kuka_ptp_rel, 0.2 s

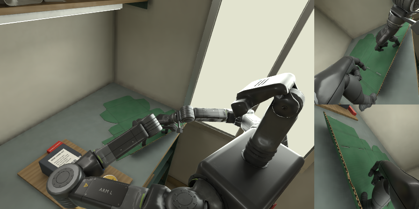R joints 60 48 -73 110 43 -48 24, 504 -119 862, 21 2 -98, 73 66 17, 28, tips 16 17 107, 16 77 108, 7 44 74, -10 41 66, -22 39 60. L joints 74 37 -71 128 45 -84 55, 421 50 977, 11 1 -99, -88 47 -9, 45, tips 15 -6 121, 15 -89 123, 6 -44 75, -10 -40 66, -21 -39 60. Torso joints 289. Base. Camera -60 447 1621, 59 -56 -58, -60 -79 14

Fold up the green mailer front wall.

R: PTP_REL {A1 3.52, A2 -0.63, A3 -1.03, A4 -4.12, A5 9.21, A6 1.27, A7 -8.14}
L: PTP_REL {A1 -0.09, A2 -0.02, A3 -0.04, A4 0.44, A5 -0.59, A6 -0.16, A7 0.42}
L: GRIP(45.1)
